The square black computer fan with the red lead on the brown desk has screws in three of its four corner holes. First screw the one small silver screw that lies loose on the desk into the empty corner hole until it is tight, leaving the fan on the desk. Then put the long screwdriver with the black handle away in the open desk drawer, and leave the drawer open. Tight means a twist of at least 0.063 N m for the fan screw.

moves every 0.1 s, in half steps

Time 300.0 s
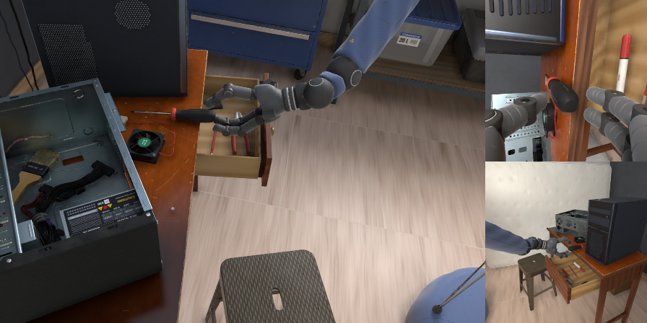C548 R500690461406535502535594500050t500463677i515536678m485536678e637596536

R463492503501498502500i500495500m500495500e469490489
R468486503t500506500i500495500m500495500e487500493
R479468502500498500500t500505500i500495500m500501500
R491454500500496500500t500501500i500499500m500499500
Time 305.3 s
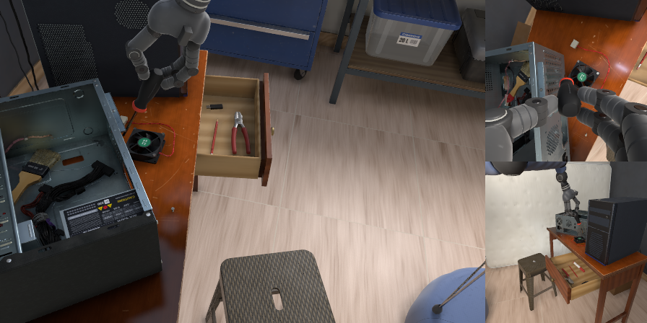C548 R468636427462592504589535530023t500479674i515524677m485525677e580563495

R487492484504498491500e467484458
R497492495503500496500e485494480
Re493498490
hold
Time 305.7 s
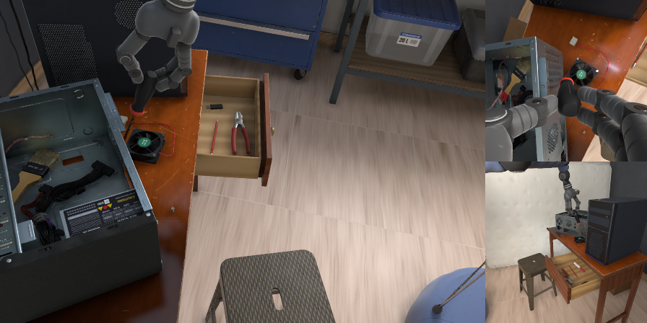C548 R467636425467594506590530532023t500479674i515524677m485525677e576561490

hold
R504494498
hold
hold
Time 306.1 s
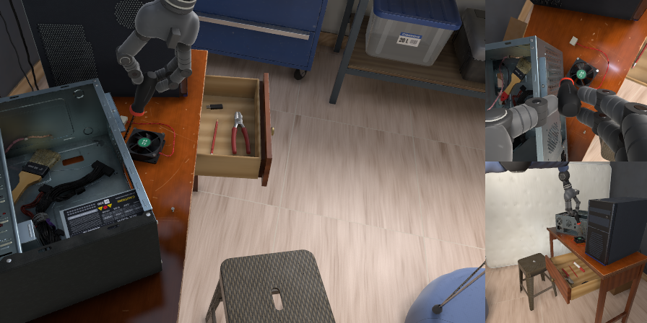C548 R466636425466594506590530532023t500479674i515524677m485525677e576561490

R505494502
hold
hold
hold
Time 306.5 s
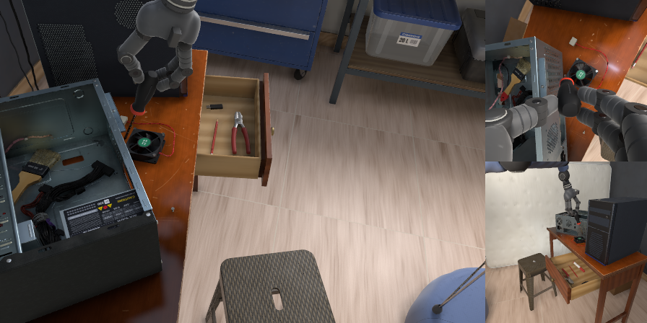C548 R467635425466594506590530532023t500479674i515524677m485525677e576561490

R497510499503496501500
R492524502503494501500
R488534504504494500500
R488532504504492498500
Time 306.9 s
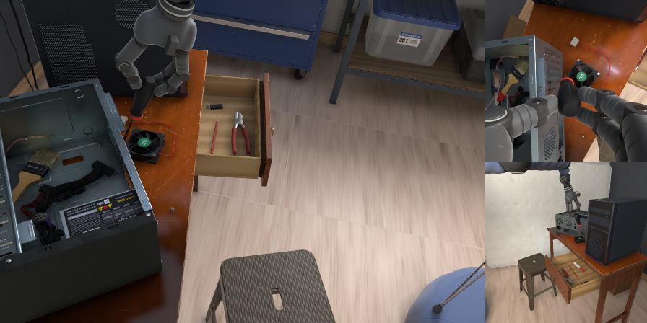C548 R465641425466594507589529535023t500479674i515524677m485525677e576562489

R499520503501486497500
R513504504500480496500
R522492504499474494500
R522488504500470491500
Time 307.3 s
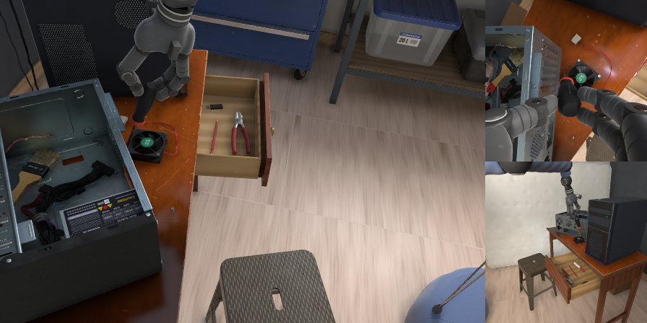C548 R465644426469595504585526546023t500479674i515524677m485525677e577563491

R521490505499468489500
R518490504501466488500
R515486503503466487500
R510478502503468489500e490484485
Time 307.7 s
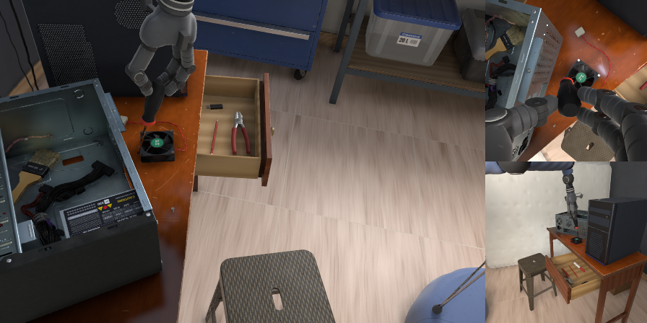C548 R470642427477597497571519568023t500479674i515524677m485525677e577562491

R500470496504472494500e484472477
R492464493505476497500e481462472
R491464491507478496500e482454469
R497466481507476496500e479454464
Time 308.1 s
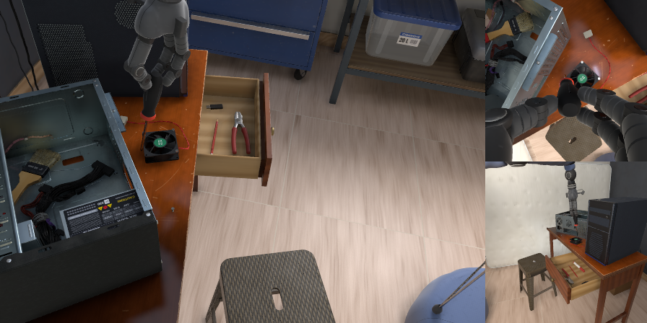C548 R468636426482598496557514581023t500479674i515524677m485525677e575554487

R506470463508470494500e479454459
R516480449507468492500e476456454
R524490438507468492500e474462450
R530496433506466490500e473470447
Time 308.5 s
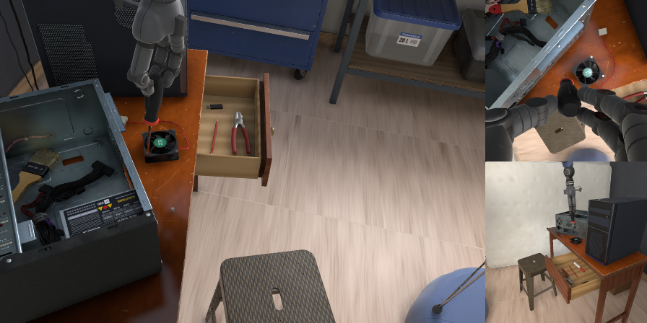C548 R470633418487599497540508591023t500479674i515524677m485525677e570544479

R533496429506466490500e473468444
R532498427506468490500e473468439
R534500426506468490500e474470437
R536508425506468490500e475468434
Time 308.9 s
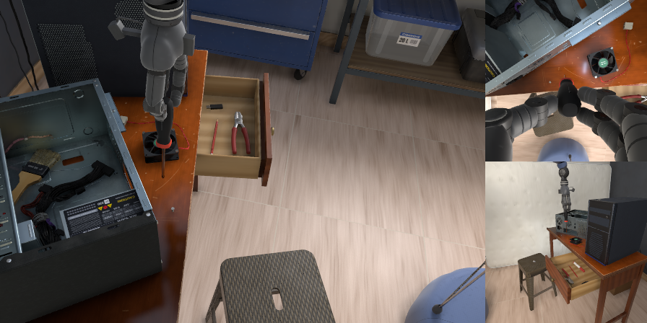C548 R477633402495600500516501599023t500479674i515524677m485525677e565537467

R535518428504472491500e475474434
R529518442504480494500e480488447
R521514462503486496500e487498466
R513506482501492497500e493502481
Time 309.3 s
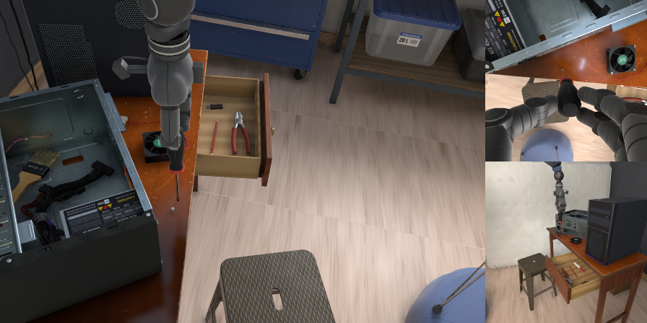C548 R483638388501600504496496600023t500479674i515524677m485525677e562532457

R507498492e495506489
hold
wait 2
Rt500528486i500474489
R503496501
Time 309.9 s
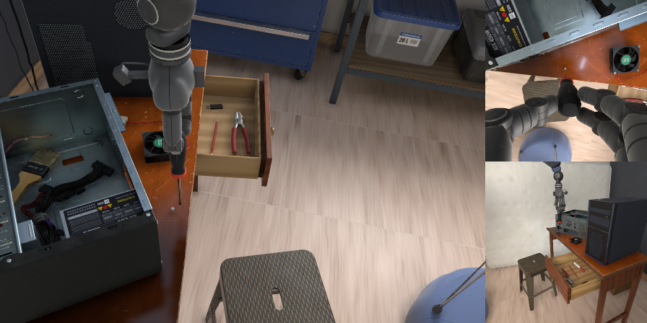C548 R484638387501600504495496600023t500479674i515524677m485525677e562532456

R503498501
hold
R502496499
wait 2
R502496499
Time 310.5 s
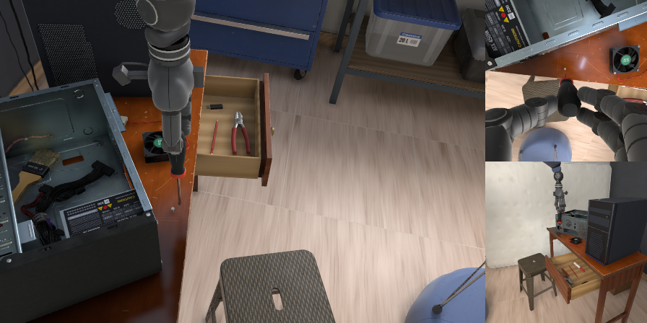C548 R483638387501600504495496600023t500479674i515524677m485525677e562532456

R497496499
R495496498
R493496499
R493498499
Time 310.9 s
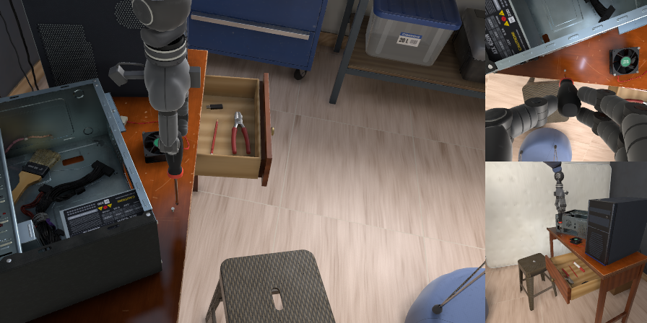C548 R482638387501600504495496600023t500479674i515524677m485525677e561532455

R495498498
R495496498
R492494497
R495496498
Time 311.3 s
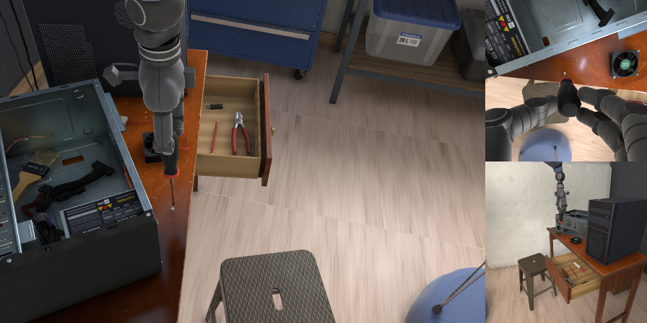C548 R480639387501600504495496600023t500479674i515524677m485525677e560533453

R499500498
R503502501
R504502500
R504502500
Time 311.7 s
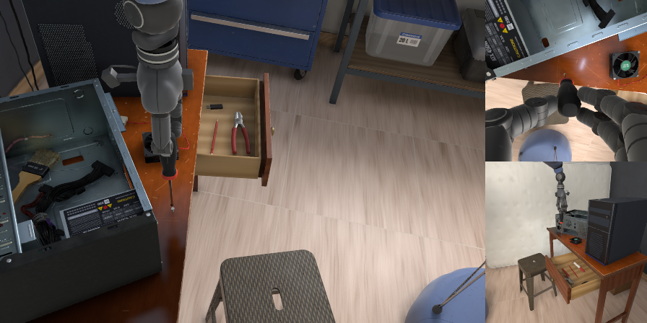C548 R479640387501600504495496600023t500479674i515524677m485525677e560533453

R504502498
R504502500
R504502500
R504502500
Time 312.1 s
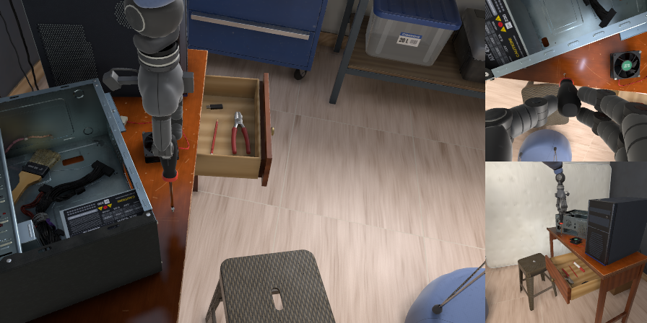C548 R480641387501600504495496600023t500479674i515524677m485525677e560534453

R503496501
hold
R504496498
hold
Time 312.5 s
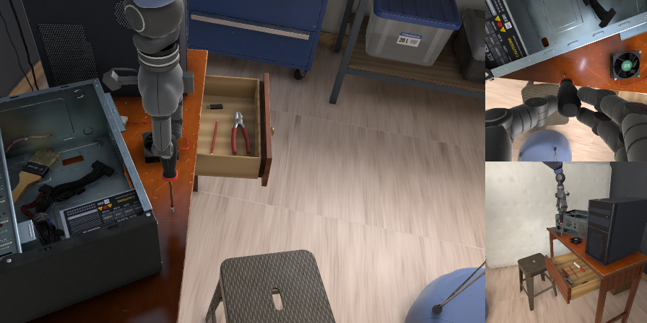C548 R480641387501600504495496600023t500479674i515524677m485525677e560534453

hold
hold
R504478498
R503458501e503478492
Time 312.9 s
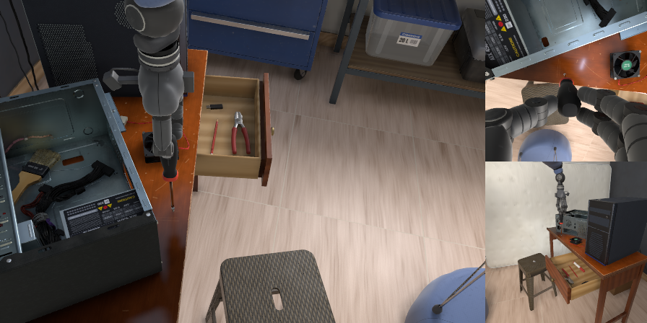C548 R480640387501600504495496600023t500479674i515524677m485525677e560533453

R499446507e506464490
R494448519e505472493
R482466548e505490504
R469484575e505504513
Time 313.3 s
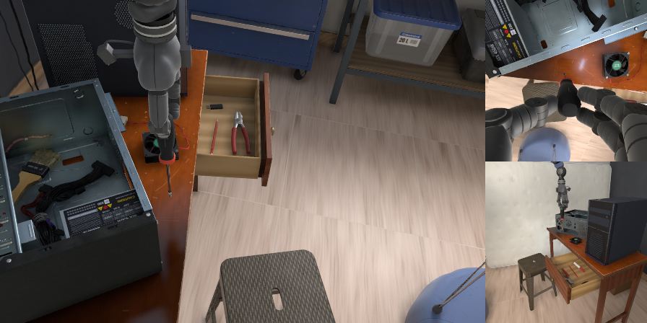C548 R478631392501600504495496600023t500479674i515524677m485524677e562527454

R460494593e503510514
R458494594e501514511
R461494590e498514505
R464496584e498512501
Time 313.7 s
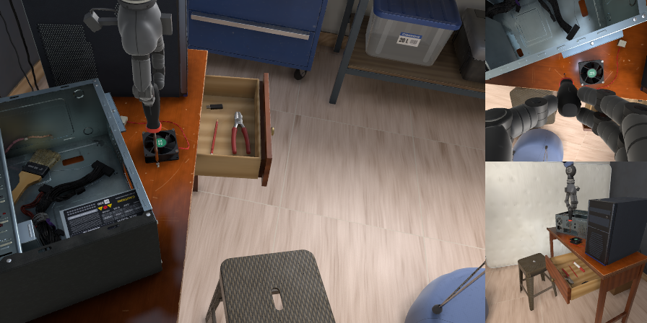C548 R468631412502600503495497600023t500479674i515524677m485524677e563529458

R476502562e496512497
R487506536e495512494
R497504515
hold
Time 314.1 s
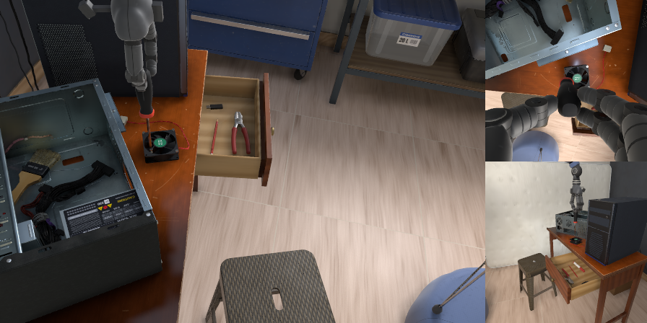C548 R464632422502600503495497600023t500479674i515524677m485524677e564530459

R504496498
R504496498501500502500
hold
hold
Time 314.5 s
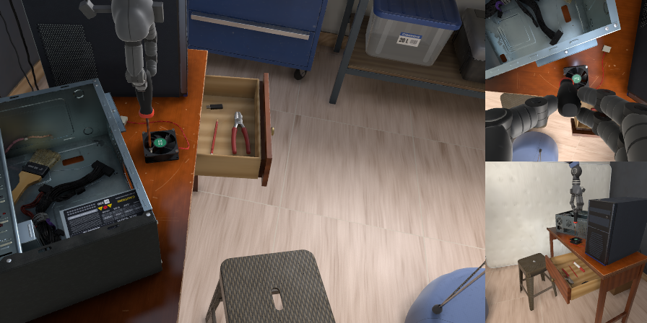C548 R464632422501600504495496600023t500479674i515524677m485524677e564530460

hold
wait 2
R503496496
hold
hold
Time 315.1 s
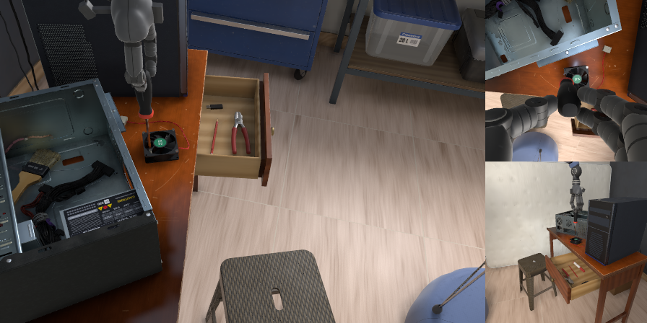C548 R464632421501600504495496600023t500479674i515524677m485524677e564530459

R504494500
hold
R502496499
R497498499
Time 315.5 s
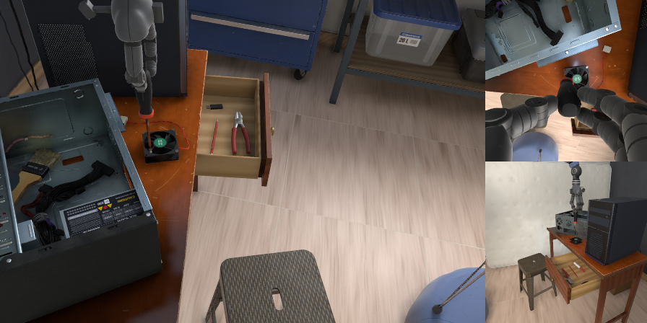C548 R464632421501600504495496600023t500479674i515524677m485524677e564530459

R493500499
R493500499
R496500500
R498500501
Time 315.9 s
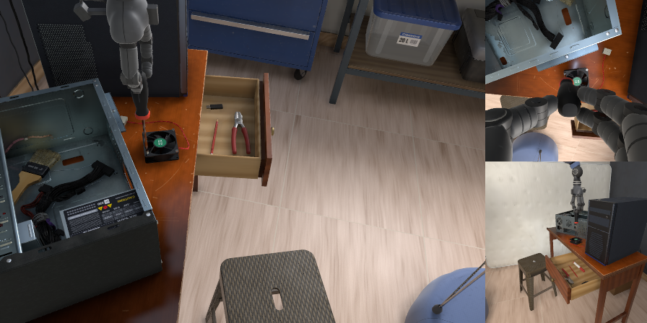C548 R462633421501600504495496600023t500479674i515524677m485524677e562530457

hold
R502500499
hold
R504500500
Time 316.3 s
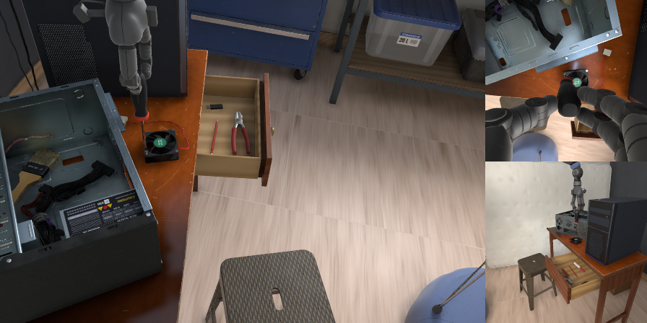C548 R461634421501600504495496600023t500479674i515524677m485524677e562531456

R504500500
R504500500
R504500498
R504500498
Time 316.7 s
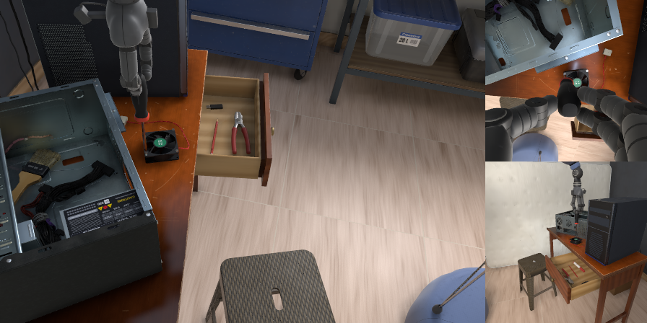C548 R461635421501600504495496600023t500479674i515524677m485524677e562531457

R504500500
hold
R504494500
R502496499
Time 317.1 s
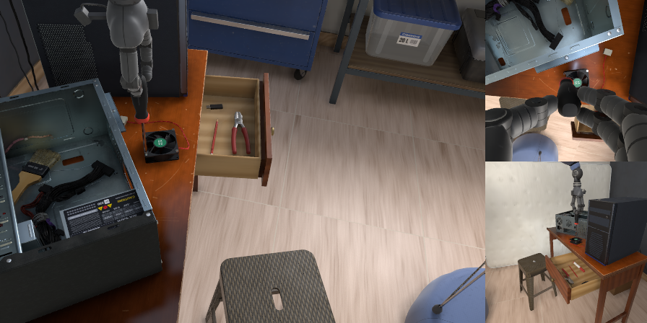C548 R461635421501600504495496600023t500479674i515524677m485524677e562531457

R502496499
hold
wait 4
R504504503497500499500
R504514503497502499500
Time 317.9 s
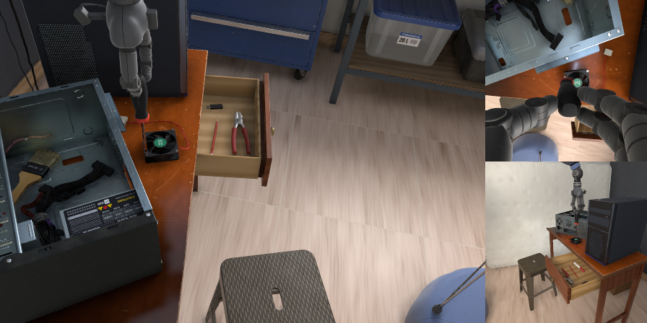C548 R461636421501600503495497600023t500479674i515524677m485524677e562532457

R504520503497514499500
R501526502500530500500t500529486i500476491m500475491
R499528503500560500500
R500526504499588498500
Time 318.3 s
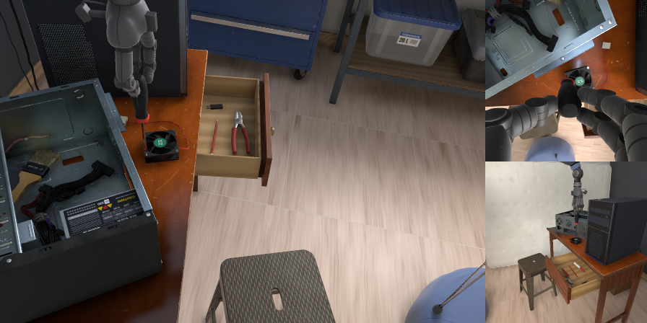C548 R461636421501600502519498598022t500479674i515524676m485524677e561534456

R501526506499602498500
R501526506500602500500
R503526505500600500500e496528505
R503526505498600501500e498524510
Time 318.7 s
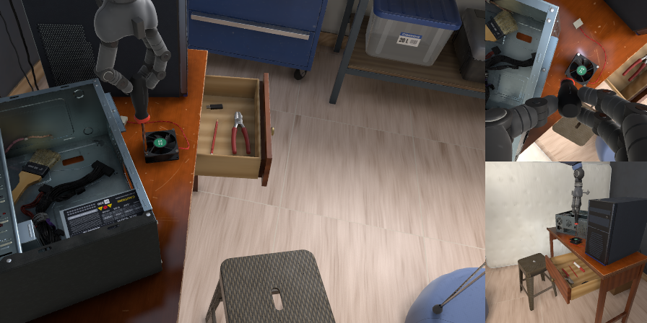C548 R460636422502600501581498559022t500480674i515524676m485524677e560538456

R503526505498600501500
R504526507500596500500
R504526507500596500500e502520512
R504526507500596500500e502518512
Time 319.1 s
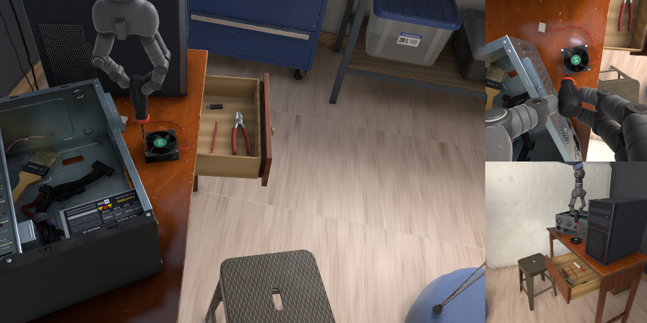C548 R460636422502600499600498500022t500480674i515524676m485524677e561540458

R505526506500596500500e504520516
R505526506500596500500e504518516
R505526506502596499500e506520515
R507526505502596499500e502520512
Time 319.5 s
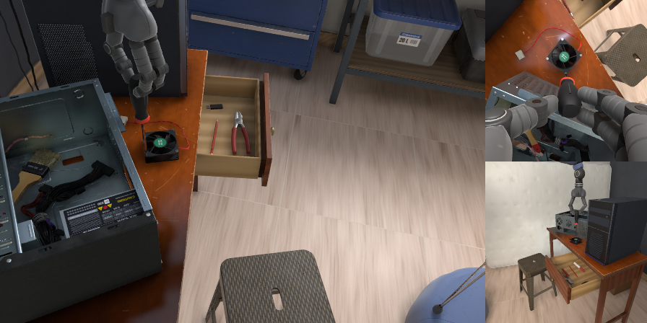C548 R460636423501600498570498428022t500480674i515524676m485525677e562541461

R506526504502596499500e505518513
R507526505502596499500e504516512
R507526505502596499500e502516508
R506526504502596499500e501516506
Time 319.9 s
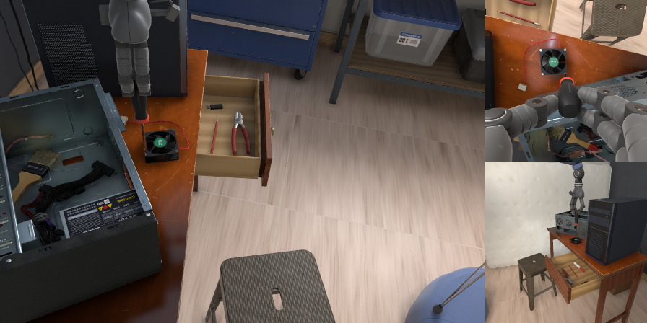C548 R461636423499600498506498400022t500480674i515524676m485525677e562542463

R508526503502596499500e501512506
R508526503502596499500e496516502
R506526504502596499500e498514501
R505526502501596497500e495514494
